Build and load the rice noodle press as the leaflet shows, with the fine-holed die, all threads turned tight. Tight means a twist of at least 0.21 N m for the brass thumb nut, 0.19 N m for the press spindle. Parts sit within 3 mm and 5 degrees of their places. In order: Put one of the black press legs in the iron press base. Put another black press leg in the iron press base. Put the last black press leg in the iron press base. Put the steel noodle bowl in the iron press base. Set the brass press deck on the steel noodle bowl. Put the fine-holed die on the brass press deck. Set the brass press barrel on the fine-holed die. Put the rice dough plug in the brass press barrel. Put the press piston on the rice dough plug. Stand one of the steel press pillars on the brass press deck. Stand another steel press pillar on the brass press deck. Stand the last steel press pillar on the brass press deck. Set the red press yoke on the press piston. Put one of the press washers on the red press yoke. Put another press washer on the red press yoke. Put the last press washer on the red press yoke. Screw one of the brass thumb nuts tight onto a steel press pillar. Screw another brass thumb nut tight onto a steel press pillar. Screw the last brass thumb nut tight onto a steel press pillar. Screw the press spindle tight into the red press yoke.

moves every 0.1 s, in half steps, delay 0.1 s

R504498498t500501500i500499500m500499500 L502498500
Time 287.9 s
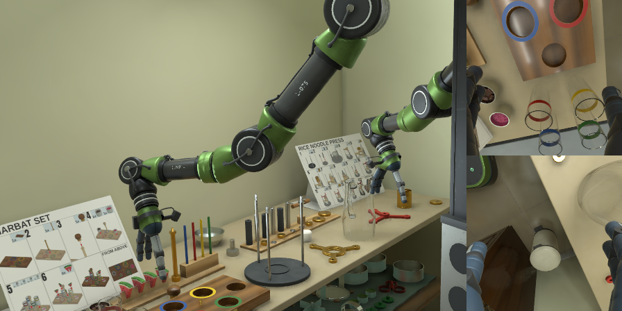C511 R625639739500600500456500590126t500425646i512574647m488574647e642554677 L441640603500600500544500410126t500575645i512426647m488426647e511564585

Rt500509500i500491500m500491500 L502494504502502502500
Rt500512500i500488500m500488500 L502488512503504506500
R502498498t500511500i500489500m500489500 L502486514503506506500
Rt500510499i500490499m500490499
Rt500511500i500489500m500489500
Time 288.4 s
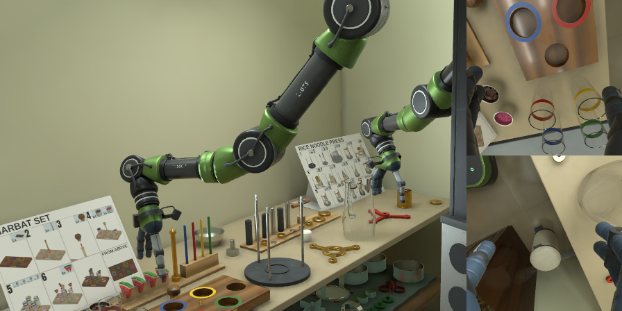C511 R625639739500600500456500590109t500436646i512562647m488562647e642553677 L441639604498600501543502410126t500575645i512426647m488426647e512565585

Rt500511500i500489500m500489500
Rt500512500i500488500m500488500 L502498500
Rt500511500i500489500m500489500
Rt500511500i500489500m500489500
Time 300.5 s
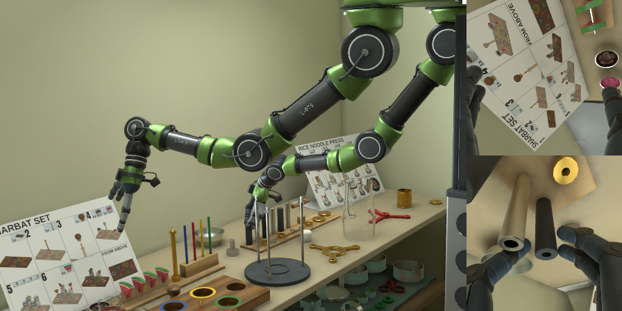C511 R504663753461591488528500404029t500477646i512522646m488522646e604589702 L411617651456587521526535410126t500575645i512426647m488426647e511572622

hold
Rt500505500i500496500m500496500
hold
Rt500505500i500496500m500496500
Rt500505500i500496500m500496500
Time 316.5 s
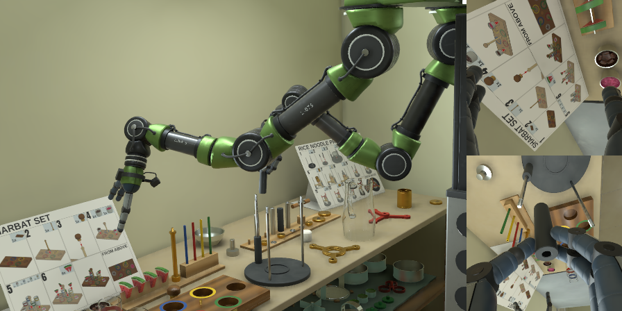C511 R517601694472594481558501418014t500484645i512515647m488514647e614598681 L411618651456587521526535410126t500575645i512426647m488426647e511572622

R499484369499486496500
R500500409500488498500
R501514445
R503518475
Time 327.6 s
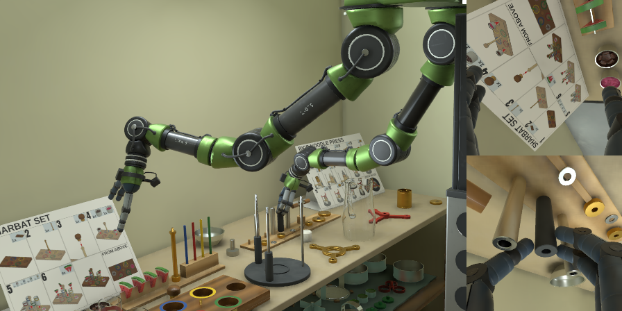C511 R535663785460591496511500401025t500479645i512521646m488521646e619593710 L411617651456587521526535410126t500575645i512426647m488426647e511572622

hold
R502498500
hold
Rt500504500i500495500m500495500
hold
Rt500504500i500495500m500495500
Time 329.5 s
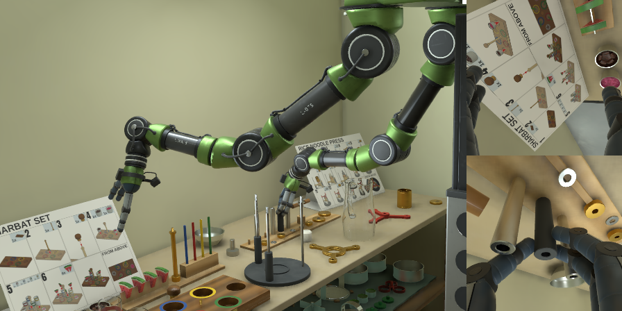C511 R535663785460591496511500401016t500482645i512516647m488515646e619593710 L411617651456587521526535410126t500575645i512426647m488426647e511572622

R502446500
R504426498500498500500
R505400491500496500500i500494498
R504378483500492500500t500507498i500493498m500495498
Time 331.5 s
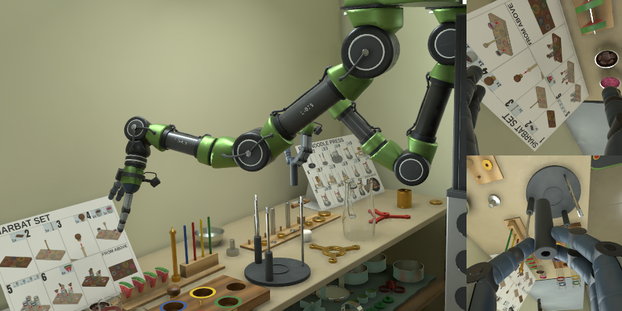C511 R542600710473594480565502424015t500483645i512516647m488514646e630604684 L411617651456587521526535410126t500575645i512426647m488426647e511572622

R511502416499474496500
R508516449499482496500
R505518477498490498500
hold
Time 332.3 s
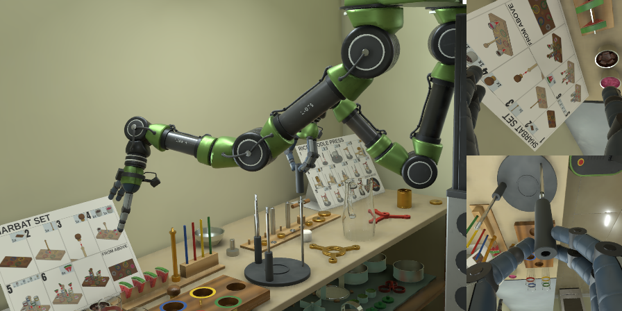C511 R544601692480595475578500437015t500483645i512516647m488514646e633604680 L411618651456587521526535410126t500575645i512426647m488426647e511572622

R504498501
R507502505498500502500
R509506507496500502500
R509510509494500503500
R509510509
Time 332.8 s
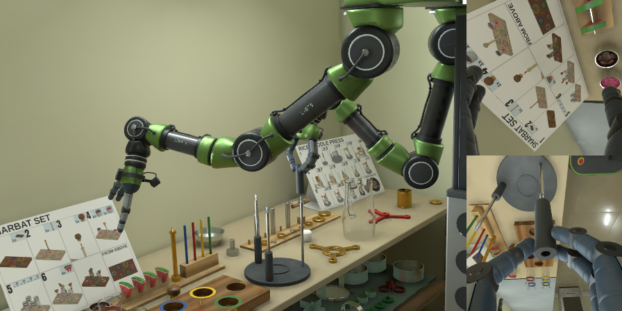C511 R544602693479594474578500437015t500483645i512516647m488514646e634605680 L411618651456587521526535410126t500575645i512426647m488426647e511572622

R507510505496500502500
R504512503
R504512501
R504514501
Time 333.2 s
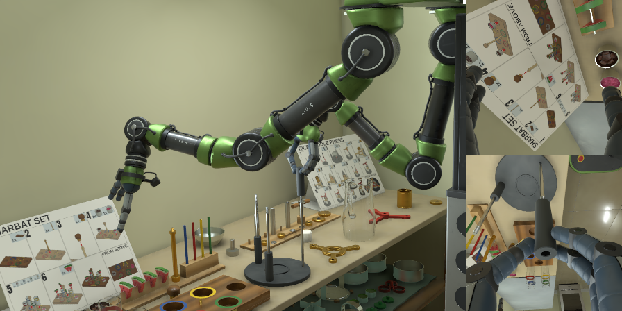C511 R545604694478593472578499437015t500483645i512516647m488514646e636605680 L411618651456587521526535410126t500575645i512426647m488426647e511572622

R504512499
R502512500
R502508500
hold
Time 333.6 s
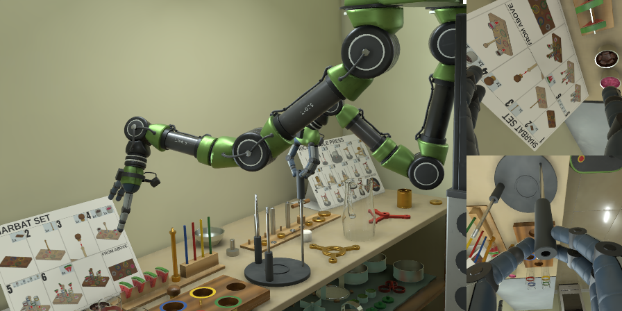C511 R545606694478593472578499437015t500483645i512516647m488514646e638605680 L411618651456587521526535410126t500575645i512426647m488426647e511572622

hold
hold
R504506499
R504516499
R504526499
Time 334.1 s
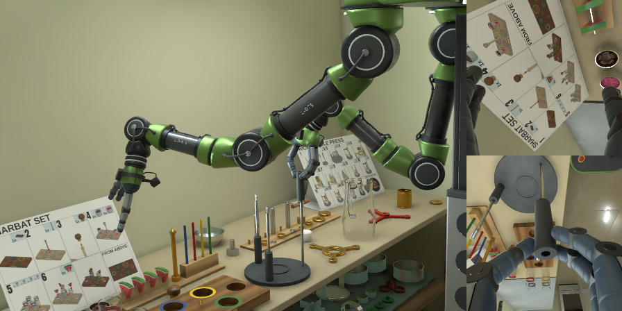C511 R545607694478593472578499437015t500483645i512516647m488514646e638606679 L411618651456587521526535410126t500575645i512426647m488426647e511572622

R504534501
R504548501
R504560501
R504572499
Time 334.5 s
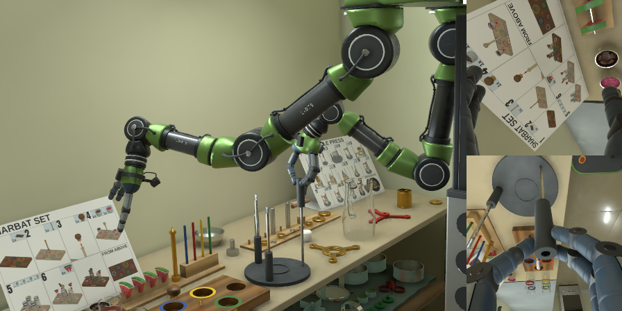C511 R545614694478593472578499437015t500483645i512516647m488514646e642606679 L411618651456587521526535410126t500575645i512426647m488426647e511572622

R504574499498500502500
R504576499496500502500
R504576501497500504500
R504576501495500505500
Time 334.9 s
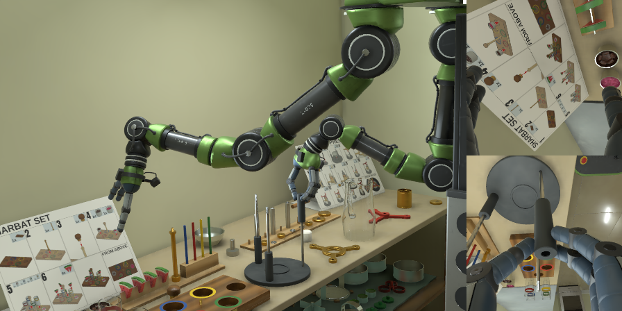C511 R545626694478593471578499437015t500483645i512516647m488514646e648607677 L411618651456587521526535410126t500575645i512426647m488426647e511572622

R504576501
R504578499497500504500
R502578500497500504500
R504578499
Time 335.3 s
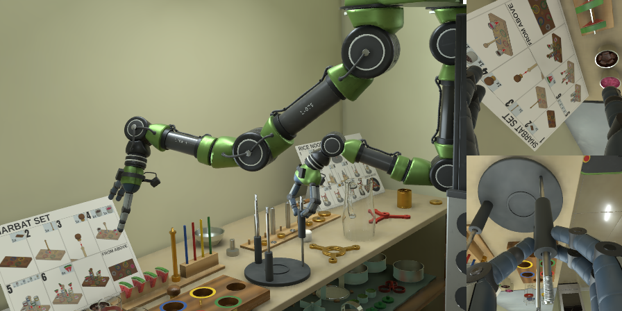C511 R545639694476592469578499437015t500483645i512516647m488514646e652607676 L411617651456587521526535410126t500575645i512426647m488426647e511572622

R502576500
R502574500
R502572500
R504564499
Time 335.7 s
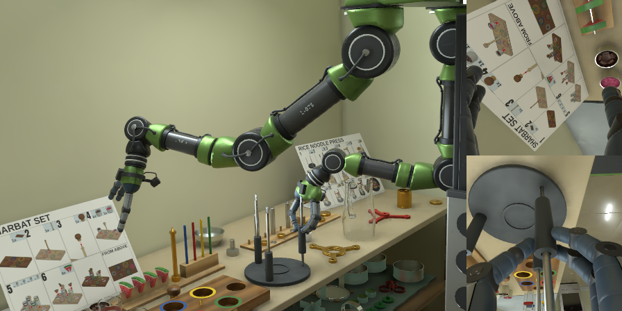C511 R545652694475591468578499437015t500483645i512516647m488514646e655607675 L411617651456587521526535410126t500575645i512426647m488426647e511572622

R504552499
R502538500
R502526500
R502516500
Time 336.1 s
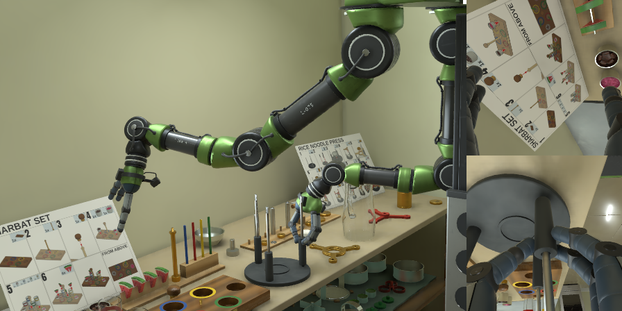C511 R545661694475591468578499437015t500483645i512516647m488514646e655607675 L411618651456587521526535410126t500575645i512426647m488426647e511572622

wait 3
Rt500504499i500496499m500497499
Rt500501500i500500501m500500501
Rt500498500i500502500m500502500
Rt500497500i500503500m500503500
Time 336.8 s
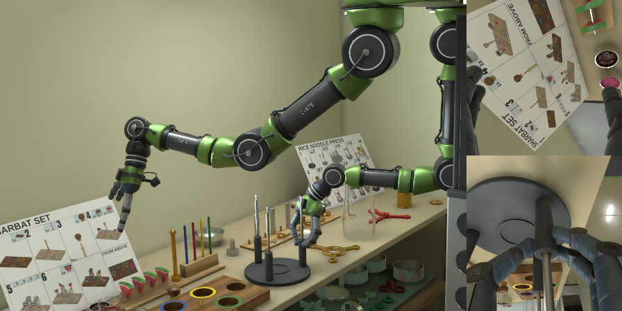C511 R545662694475591468578499437017t500483646i512517647m488515647e655607675 L411617651456587521526535410126t500575645i512426647m488426647e511572622

Rt500496499i500504499m500504499
Rt500493500i500507500m500508500
Ri500505500
hold
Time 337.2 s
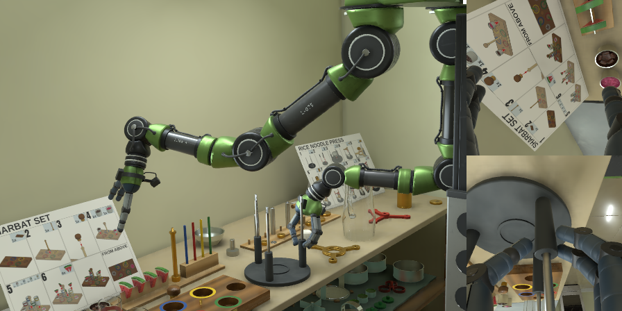C511 R545663694475591468578499437028t500477645i512523647m488521647e655607675 L411617651456587521526535410126t500575645i512426647m488426647e511572622

hold
hold
R504492501
R507478505
R511460511
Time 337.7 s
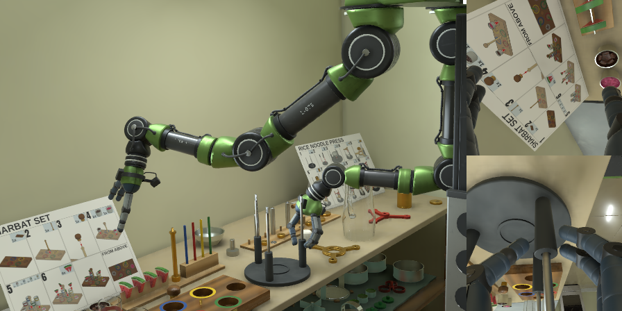C511 R545662694475591468578499437033t500474645i512524647m488524647e655607675 L411618651456587521526535410126t500575645i512426647m488426647e511572622

R516444516502502500500
R529440535506506499500
R545442565512510498500
R557454602516514498500
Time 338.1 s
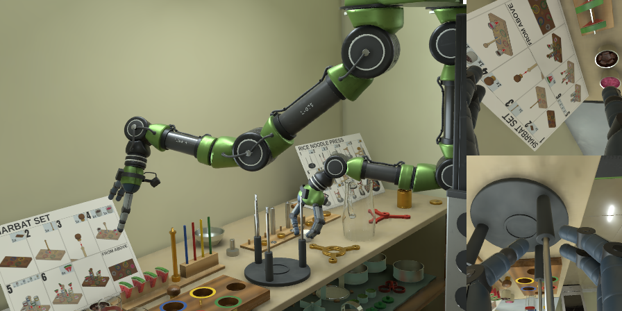C511 R548654697475592470577500436033t500474645i512524647m488524647e657607674 L411618651456587521526535410126t500575645i512426647m488426647e511572622

R559466632520518497500
R550478653524522497500
R530488668526522497500
R504494673528524496500
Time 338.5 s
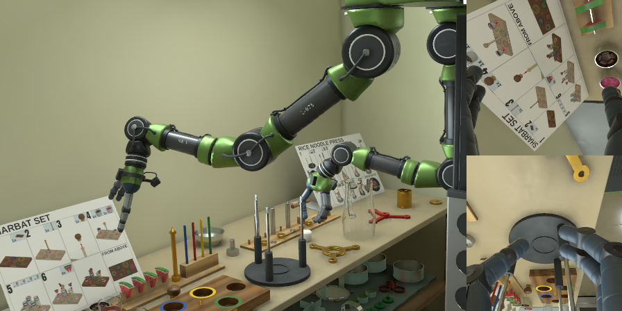C511 R556648719473595483570507429033t500474645i512524647m488524647e658607673 L411617651456587521526535410126t500575645i512426647m488426647e511572622

R478498672528524496500
R453498665528524496500
R431498656528522496500
R421498635526520499500
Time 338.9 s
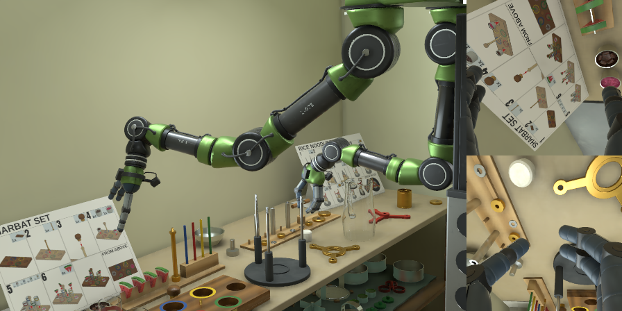C511 R552648747474597500560516422033t500474645i512524647m488524647e648607679 L411617651456587521526535410126t500575645i512426647m488426647e511572622

R417496611522518499500
R426494582518514500500
R440494554516512498500
R460496531512508498500
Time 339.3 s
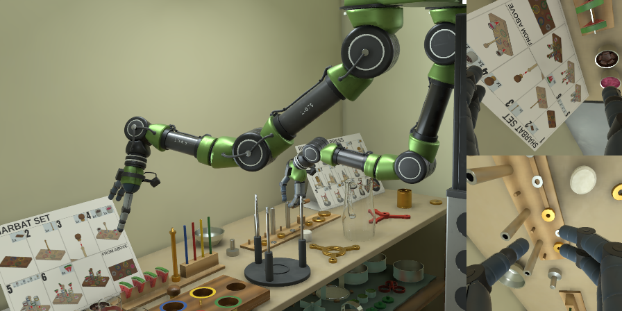C511 R540648765476596513553524419033t500474645i512524647m488524647e633604690 L411618651456587521526535410126t500575645i512426647m488426647e511572622

hold
hold
hold
R502498500500500502500
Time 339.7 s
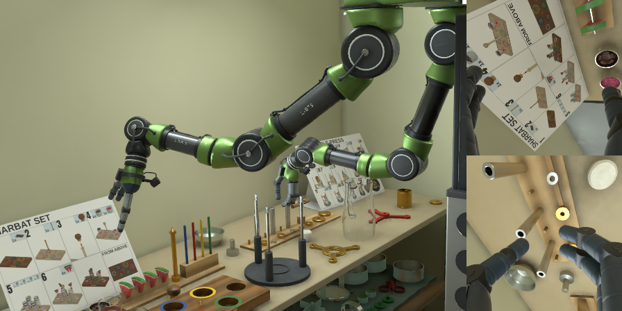C511 R536648768477596518551527418033t500474645i512524647m488524647e628602693 L411617651456587521526535410126t500575645i512426647m488426647e511572622

hold
R502498500 B500500501
B503503510
R502498500 B508509527
B514516545
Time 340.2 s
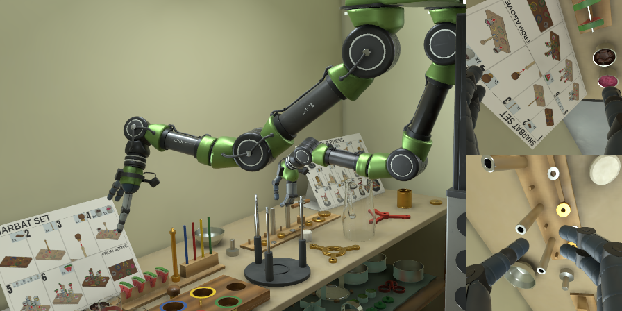C511 R533648766476596517552528419033t500474645i512524647m488524647e627602693 L410617648455587520527535410126t500575645i512426647m488426647e510572621

B518520558
B520522564
B519522563
B516519555
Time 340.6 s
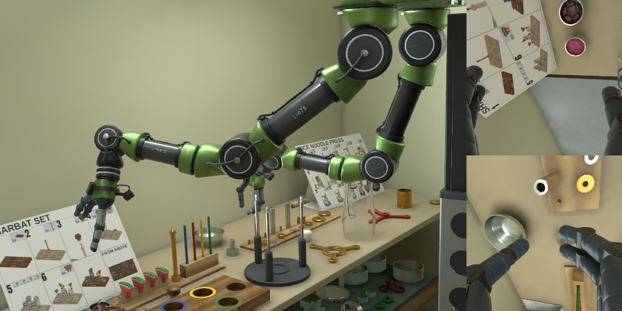C511 R498648747474596513565527429033t500474645i512524647m488524647e606602691 L397618609453587513542535416126t500575645i512426647m488426647e502572602

B511513540
B505506520
hold
hold
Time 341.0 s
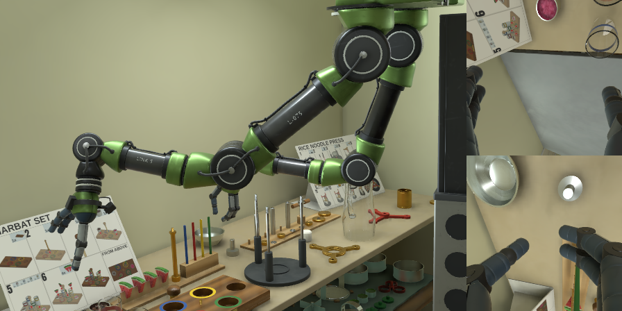C511 R481648732473596511571528435033t500474645i512524647m488524647e591602686 L393618585452587509549535421126t500575645i512426647m488426647e498573585

hold
hold
hold
hold
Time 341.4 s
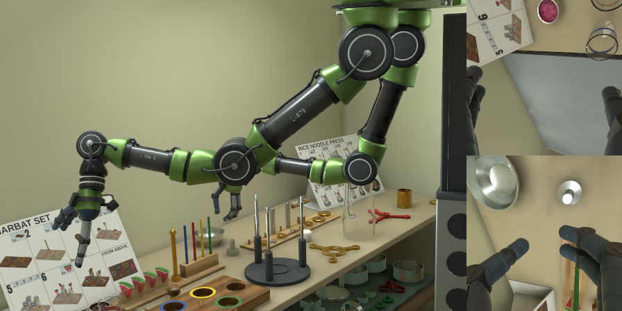C511 R482648733472596510571527435033t500474645i512524647m488524647e591602686 L394617587452587508549535420126t500575645i512426647m488426647e498572586

hold
hold
hold
hold
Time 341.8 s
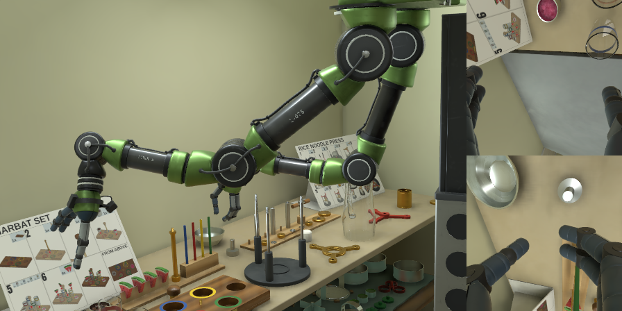C511 R481648733473596511571528435033t500474645i512524647m488524647e591602686 L394617586452587508549535421126t500575645i512426647m488426647e498572586

hold
hold
R499502510502502500500t500502500i500496500m500497500
R499504524506502499500i500497499m500498499
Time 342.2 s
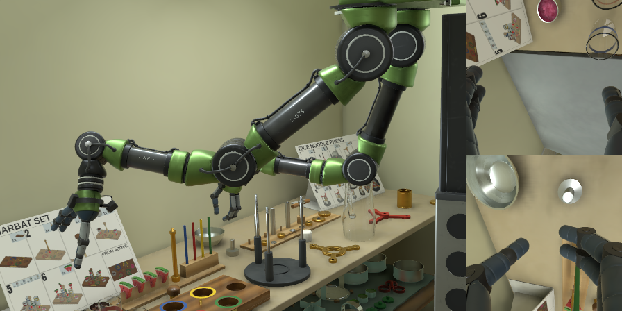C511 R481648733473596510571528435033t500474645i512524647m488524647e591602686 L394618586452587508549535420126t500575645i512426647m488426647e498572586

R494506549508504501500t500506499i500495499m500495499
R491508570512504500500t500501500i500499500m500499500
R487516590514506500500t500503499i500497499m500497499
R487524601516508500500t500499500i500501500m500501500
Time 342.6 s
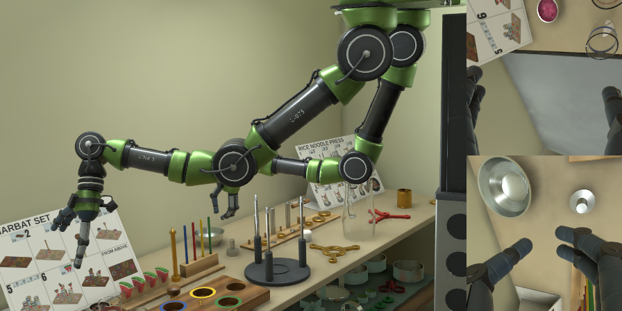C511 R480649741473595516570530435026t500478645i512521646m488521646e589601688 L394617586452587508549535420126t500575645i512426647m488426647e498572586

R489538586514508500500t500503500i500498500m500498500
R492548564512506500500t500505498i500496499m500496499
R496550535t500508498i500494499m500494499
R500542516t500498501i500502501m500501501
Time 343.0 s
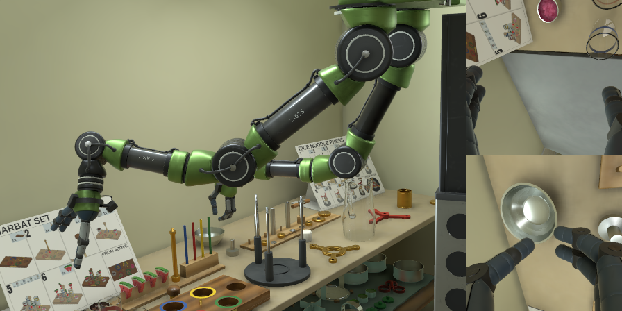C511 R478656754474594524567535435020t500482644i512518646m488518646e583598693 L394618586452587508549535420126t500575645i512426647m488426647e498572586

R502526504
Ri500504501
R504504499
Rm500501500
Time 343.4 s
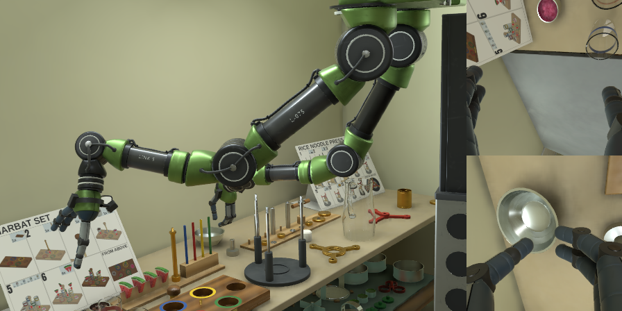C511 R478660756474593525567536435024t500479645i512520647m488520647e581597694 L394617586452587508549535420126t500575645i512426647m488426647e498572586

hold
hold
R502512502
R502528502
R500546502
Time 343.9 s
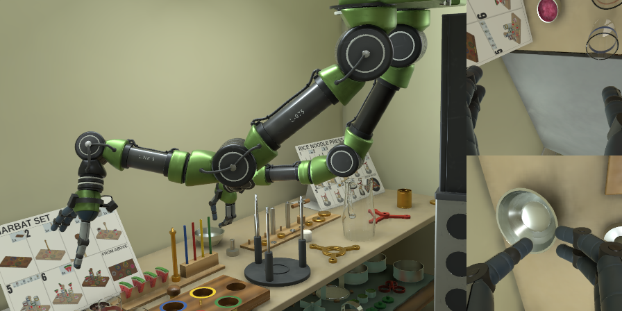C511 R478661756474593525567536435025t500479645i512520647m488520647e581597694 L394617586452587508549535420126t500575645i512426647m488426647e498572586

R500556502500500498500
R500554500
R502548500
R504540499
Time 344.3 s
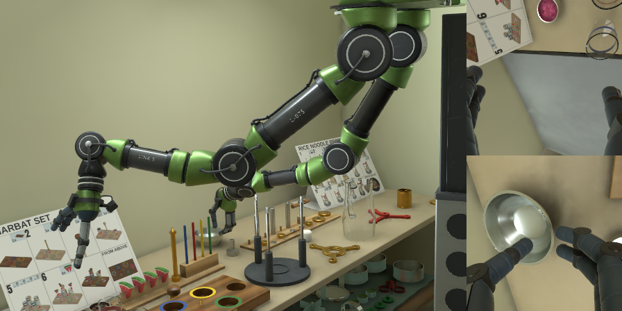C511 R477669756475593525567535435025t500479645i512520647m488520647e578594696 L394617586452587508549535420126t500575645i512426647m488426647e498572586

R504530499
R504518499
hold
hold
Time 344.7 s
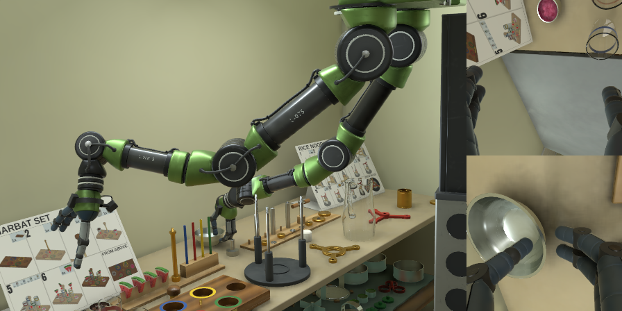C511 R477675756475594525568535435025t500479645i512520647m488520647e575593697 L394617586452587508549535420126t500575645i512426647m488426647e498572586

hold
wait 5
R504496499t500505500i500495500m500495500
hold
Rt500505500i500495500m500495500
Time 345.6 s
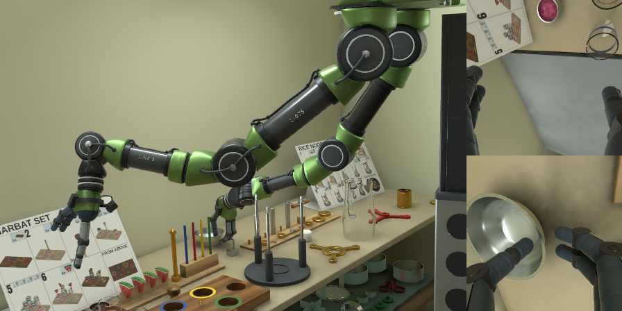C511 R477676756475594525568535435021t500481646i512518647m488518647e575592697 L394617586452587508549535420126t500575645i512426647m488426647e498572586

Rt500505500i500495500m500494500
Rt500505500i500495500m500495500
Rt500505500i500495500m500494500
Rt500505500i500494500m500494500
